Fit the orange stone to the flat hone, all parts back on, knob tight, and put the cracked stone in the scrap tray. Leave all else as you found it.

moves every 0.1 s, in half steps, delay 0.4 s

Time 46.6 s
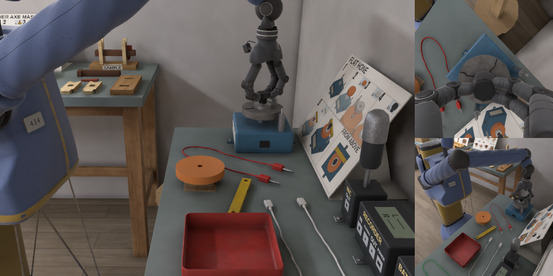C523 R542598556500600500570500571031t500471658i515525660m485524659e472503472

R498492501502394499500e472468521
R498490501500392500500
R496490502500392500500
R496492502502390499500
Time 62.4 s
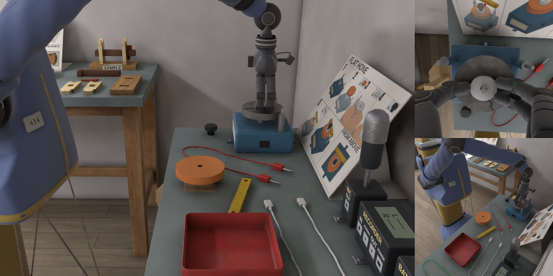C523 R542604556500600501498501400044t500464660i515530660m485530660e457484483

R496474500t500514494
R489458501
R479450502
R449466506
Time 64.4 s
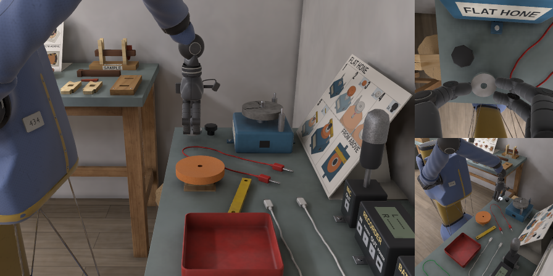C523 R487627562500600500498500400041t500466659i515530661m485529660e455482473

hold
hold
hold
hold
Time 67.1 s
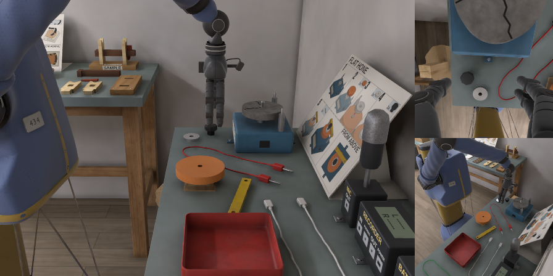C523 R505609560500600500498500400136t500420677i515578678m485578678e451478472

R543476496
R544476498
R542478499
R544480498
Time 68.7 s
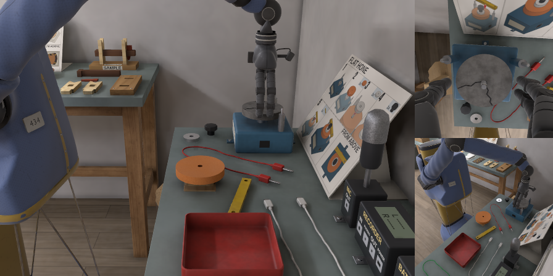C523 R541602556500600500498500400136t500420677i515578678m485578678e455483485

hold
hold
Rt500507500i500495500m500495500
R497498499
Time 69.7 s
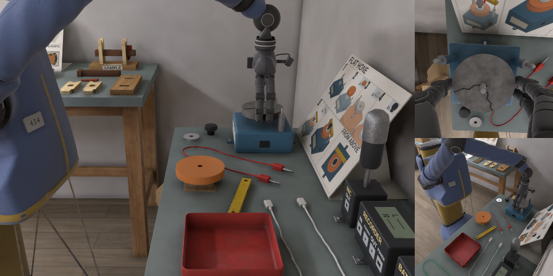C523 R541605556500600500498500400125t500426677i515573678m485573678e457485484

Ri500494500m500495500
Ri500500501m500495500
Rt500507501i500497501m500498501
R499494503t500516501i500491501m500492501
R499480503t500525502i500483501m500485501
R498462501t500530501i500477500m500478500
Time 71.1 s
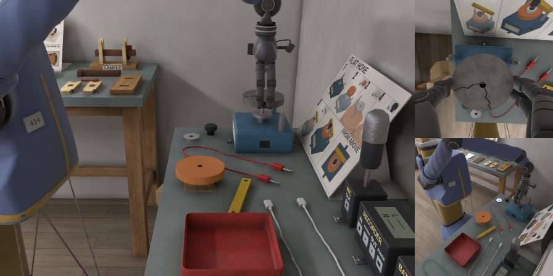C523 R541593555500600500498500400114t500427677i515565678m485563678e452479484

R471478403510514466500e437480359
R470480398510516463500e431486360
R471482400510518463500e428492373
R470486398509518464500e427498383
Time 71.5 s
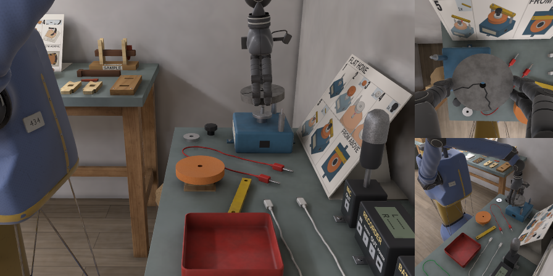C523 R537586536511599504491505401114t500427677i515565678m485563678e443472461

R470490398507518470500e431506396
R471494400505520475500
R473502399503520485500e467538396
R474506401503520492500e494570379
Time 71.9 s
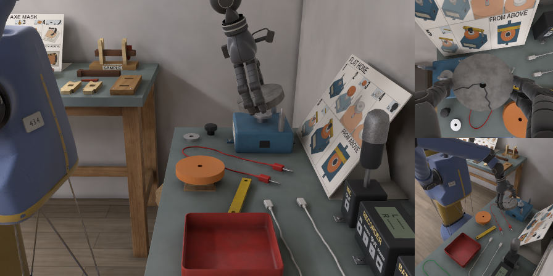C523 R532583515538592509482517403114t500427677i515565678m485563678e428468431

R478512399502522504500e511586385
R479518401501522515500e506568414
R479520405499520525500e494540449
R478522408499518530500e499538458
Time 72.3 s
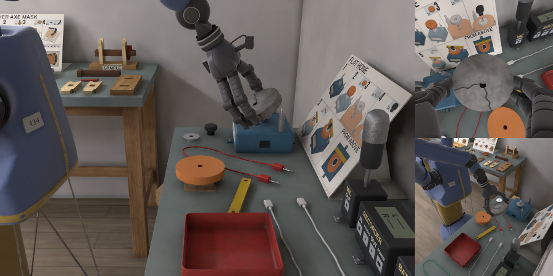C523 R526582492556583507472526407114t500427677i515565678m485563678e415472409

R478526408499518534500e515552454
R482532404502520539500e520546465
R484534407504518538500e514532479
R482534408504516538500e512526485
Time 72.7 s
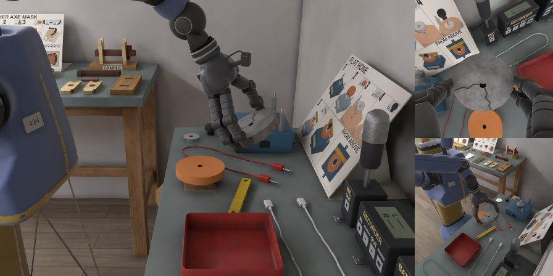C523 R522587470549587500456524413114t500427677i515565678m485563678e415485389

R480536409504516534500e511528483
R480538409504514529500e510530479
R480540413504512521500e502530474
R482540421502510513500e496532471
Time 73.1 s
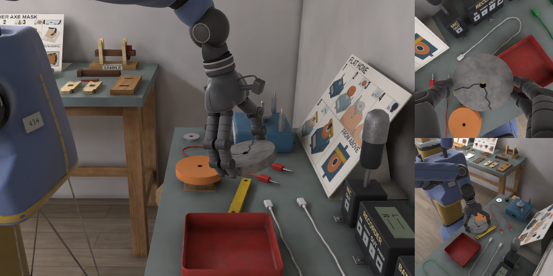C523 R518596449524597497441513421114t500427677i515565678m485563678e416494381

R485538445499508507500e497528477
R491532469e501524484
R495514489498502501500e503514492
R497500499e503506496
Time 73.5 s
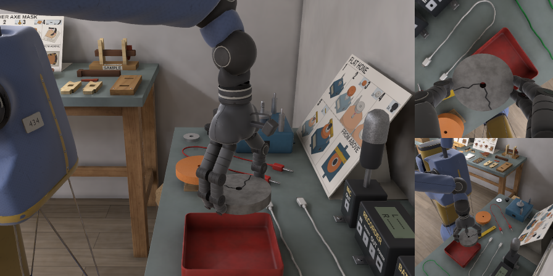C523 R513605429503600500431502427114t500427677i515565678m485563678e417500375

Re504502498
hold
hold
hold
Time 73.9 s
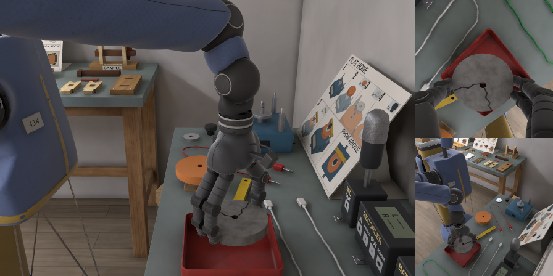C523 R511613420500600500429500430114t500427677i515565678m485563678e416505372

hold
hold
R498492505
hold
hold
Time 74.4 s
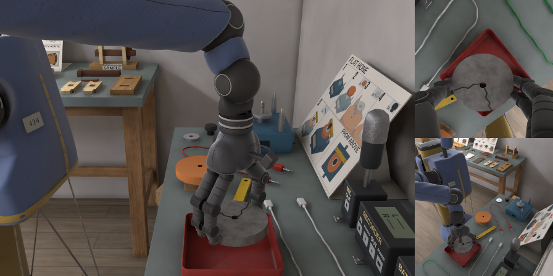C523 R511613420500600500428500430114t500427677i515565678m485563678e416505371

hold
R494506501500498500500
R491522500
R491538500
R494544501e507526487
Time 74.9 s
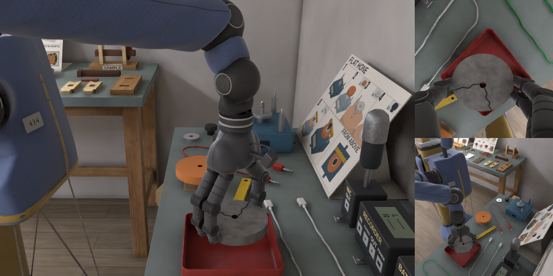C523 R511613420500600500428500430114t500427677i515565678m485563678e416505372

R496536502e506520490
R496526502e507516492
R497518504e505514493
R499512503e504514494
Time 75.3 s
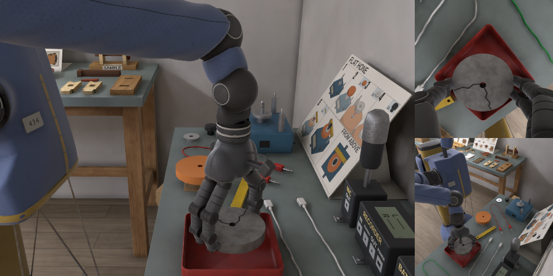C523 R510619420499600500429500429114t500427677i515565678m485563678e417508370

R499504503e502510495
Re501504497
hold
hold
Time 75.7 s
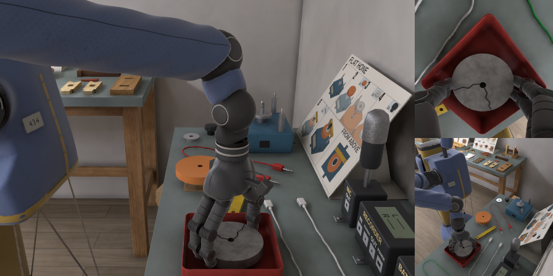C523 R510626420500600500429500430114t500427677i515565678m485563678e419511369

R498494501t500515501i500488500m500489500
Rt500500501i500500501m500500501
R498492501t500499500i500502500m500502500
Rt500498500i500503500m500503500
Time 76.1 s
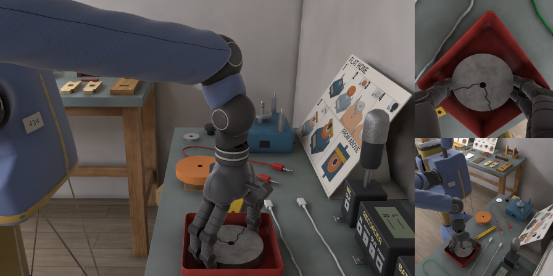C523 R510628420500600500429500430114t500427677i515565678m485563678e419512369

R497492504t500497500i500503500m500503500
R499490503t500494500i500508500m500509500
R499474503t500493500i500511500m500512500
R499456503500498500500t500497500i500509500
R498444505
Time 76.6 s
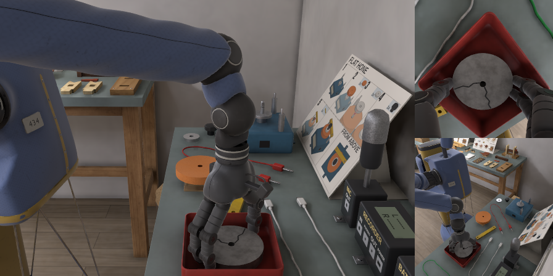C523 R510627420500600500429500430119t500425677i515567678m485566679e419511369

R495442512499498498500e487474509
R489446539497492495500t500501500e487472514
R483454572496484488500e489474514
R478462594494476479500e485476510
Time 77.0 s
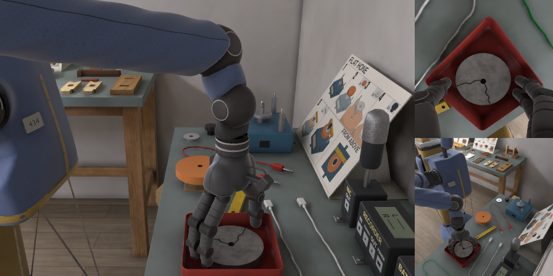C523 R510622420500600500429500429136t500418677i515577679m485576679e417510369

R474466603492470471500e479476506
R471472611491464469500
R472478613492460475500
R476486611495460489500e518476531
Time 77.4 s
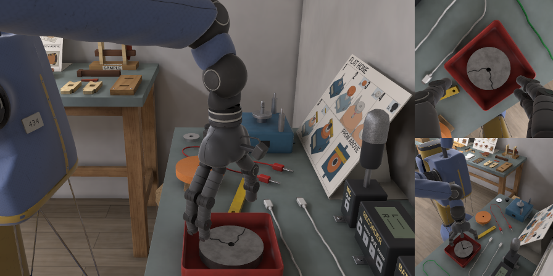C523 R508612428505600499434502425136t500420677i515579679m485578679e414503372

R479492612496460506500e535472547
R480498611500462522500e557474563
R480504611501464533500e574480574
R481510608499468534500e579486581
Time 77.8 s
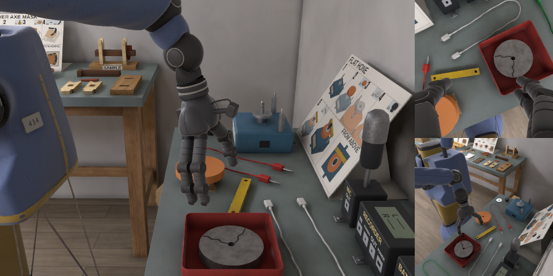C523 R503606451526596495457508410136t500420677i515579679m485578679e412497376

R483514603499472530500e577494580
R485518580501480520500e558504556
R489520548502490508500e537510528
R493514522
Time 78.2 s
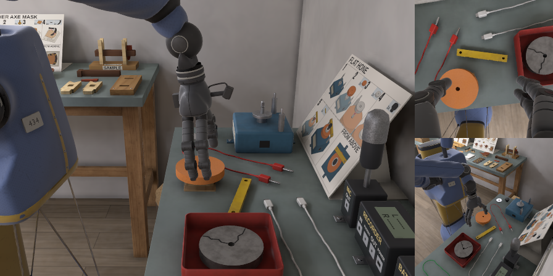C523 R498605474515599499483502401136t500420677i515579679m485578679e424489391

hold
hold
hold
hold
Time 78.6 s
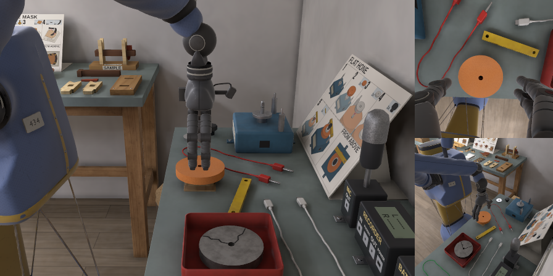C523 R495610491500600499498499400136t500420677i515579679m485578679e436488405

R498516505
R496534506500498500500
R498544505
R499544503
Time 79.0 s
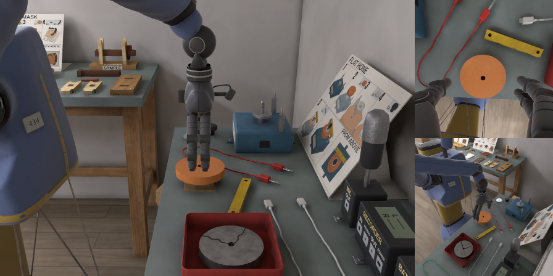C523 R495610492500600500498500400136t500420677i515579679m485578679e437489405

R496538502
R496528502e513514500
hold
R497500504
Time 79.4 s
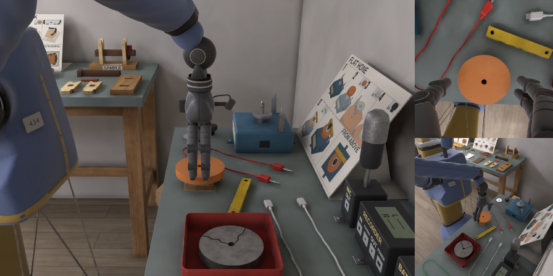C523 R495618492500600500499500400136t500420677i515579679m485578679e440492405

hold
hold
hold
hold
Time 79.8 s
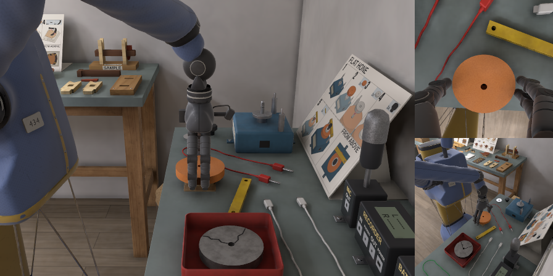C523 R494623492500600500499500400136t500420677i515579679m485578679e443494405

Rt500504500i500497500m500497500
R501496502t500505500i500496500
Rm500497500
R498498501t500503500i500496500m500497500
Ri500496500m500497500
R498498501t500502500m500497500
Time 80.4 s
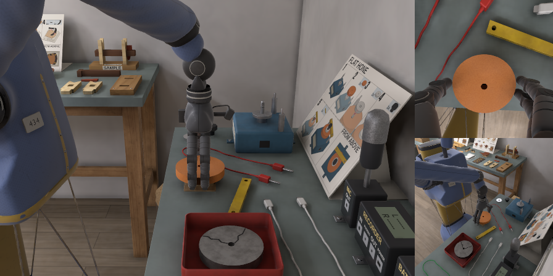C523 R494623492500600500499500400133t500422677i515577679m485577679e443495405

Rt500502500i500496500m500496500
Rt500499500i500496500
Rt500498500m500496500
Ri500496500m500496500
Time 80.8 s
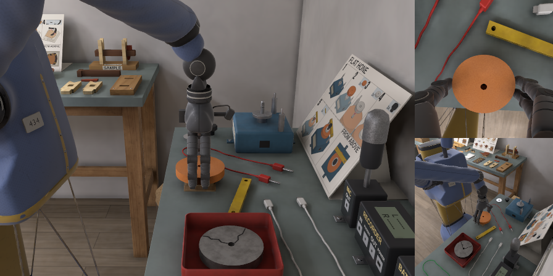C523 R494623492500600500499500400124t500426677i515572679m485573679e443495405

Ri500496500
R499494503i500496500m500496500
R500480504i500501500m500496500
R502462508t500502500i500501500m500501500
R514448527499500498500t500513501i500493501m500493501
R528442546501500493500t500524501i500484501m500485501
R538442561503500485500t500531500i500477500m500478500e498474535
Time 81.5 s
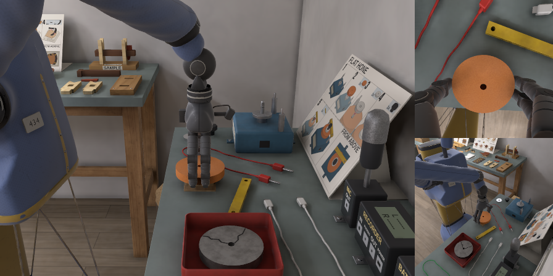C523 R495623492500600500499500400121t500424677i515567678m485567678e443495405

R544440568506500477500t500497499i500501499m500501499
R544440569507500470500t500491499i500500499m500499499
R546442573510500466500t500488499i500496499m500495499
R549446574511500469500t500501499i500496500m500496500
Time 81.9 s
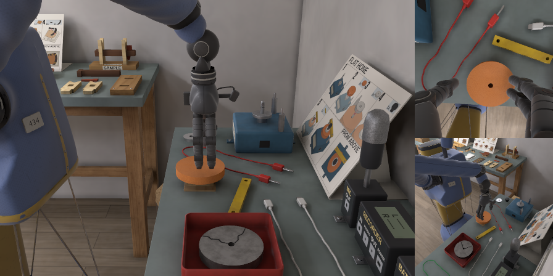C523 R499612499504600501499501400095t500440678i515558679m485558679e441490409

R550452576511500477500t500506500i500495500m500495500e509490531
R554460580t500507500i500495499m500495498e523490553
R559462584503500501500i500495499m500495498e536494574
R560474586497498517500t500504499i500495497m500495496e550502598
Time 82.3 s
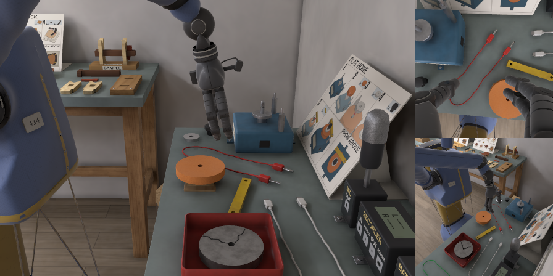C523 R510599514525597507500507400092t500437677i515552678m485551678e440485416

R561480584494498528500t500504500i500494493m500494493e560510622
R561486584491500531500t500505500i500495493m500495493e577534634
R557492581489500531500t500505500i500496492m500496492e586556638
R550500576490500525500t500505499i500496492m500496492e561540642
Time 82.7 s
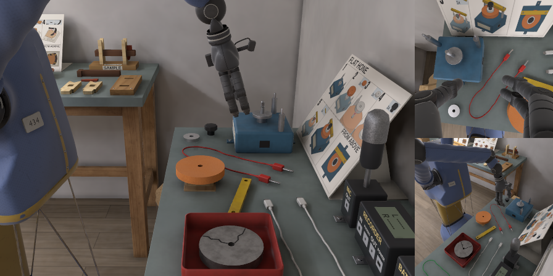C523 R523591531528595510500510401079t500444677i515547677m485546676e445482428

R545504571493500517500t500505497i500496493m500496493e521510647
R530508550495500507500t500505495i500495493m500495494e503500606
R513518525t500505493i500495495m500495496
R505518504t500504493i500495497m500496498
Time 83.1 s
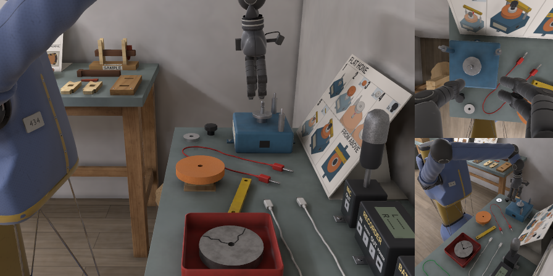C523 R536589548505600503499503400067t500450677i515540669m485539668e459488456

R504510498t500506490i500496499m500496499
Rt500506491i500495500m500495500
R496498502t500505492i500495500m500495500
Rt500504496i500495500m500495500
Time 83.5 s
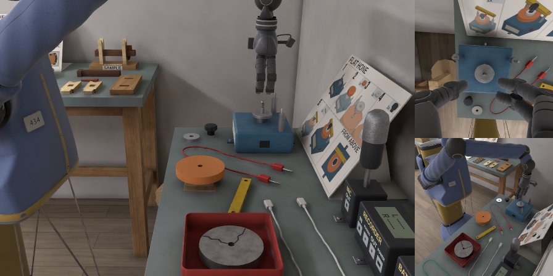C523 R541592557499600500499500400054t500457671i515534661m485533661e462489478

Rt500504498i500495500m500495500
Rt500504500i500495500m500495500
Rt500503500i500495500m500495500
Rt500506500i500495500m500495500
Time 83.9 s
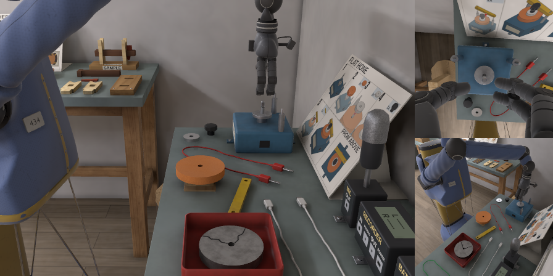C523 R542593557500600500499500400042t500463660i515528660m485528660e463490478

Rt500506500i500495500m500495500
Rt500506500i500495500m500495500
Rt500505500i500495500m500495500
Rt500505500i500495500m500495500
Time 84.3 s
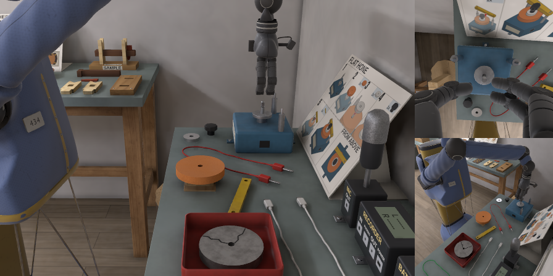C523 R542593556500600500499500400032t500468659i515523660m485522660e463490478

Rt500505500i500495500m500495500
Rt500505500i500495500m500495500
R496498502t500505500i500495500m500495500
Rt500505499i500495500m500495500
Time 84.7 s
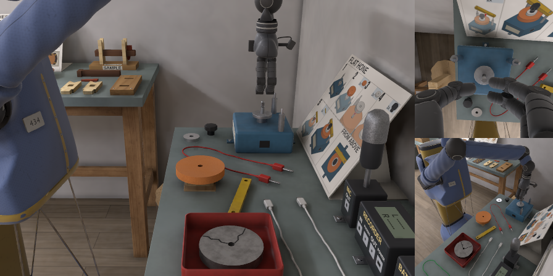C523 R542593556500600500499500400020t500475659i515517660m485517660e463490478

R498498501t500505499i500495500m500495500
Rt500505500i500496500
Rt500505500
R496496500t500497500i500510500m500510500
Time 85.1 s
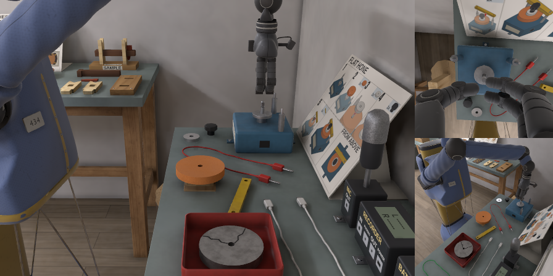C523 R541593556500600500499500400008t500480659i515511660m485511660e463490478

R489488492t500486501i500517500m500517500
R485482483t500478500i500520500m500519500
R481484476501500497500t500479506i500528512m500529512
R477490473502500495500t500478515i500528517m500528517
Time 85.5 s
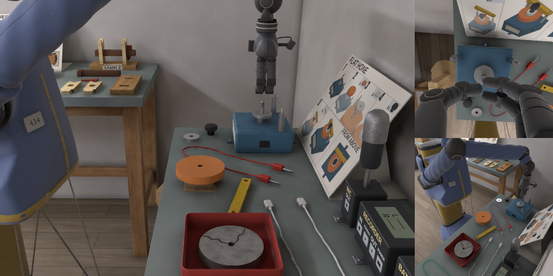C523 R541593556500600500499500400000t500486659i515507660m485507660e463490478

R475494472503500492500t500472516i500531515m500532515
R476496472504500491500t500469511i500529507m500528507
R476496472504500491500t500469504i500524502m500524502
R476498472503500489500i500523501m500522501
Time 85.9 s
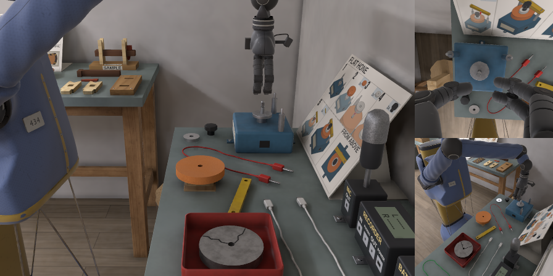C523 R538590552501600501499501400046t500464662i515533667m485533667e461488473

R475498472505500488500t500487500m500515500
R475498472504500487500i500508500
R476498472504500487500
R476500474504500487500t500499500
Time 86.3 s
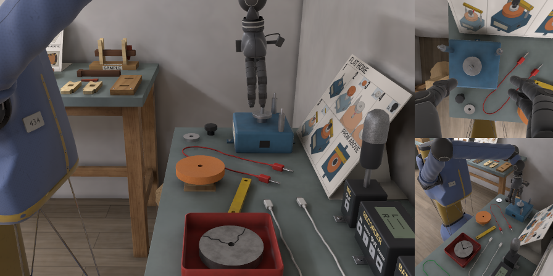C523 R534590546508600504499504400117t500428677i515567678m485567678e458486459

R475502472504500487500t500500499
R475502472505500488500
R476502472503500489500
R476502472502500490500e479498455
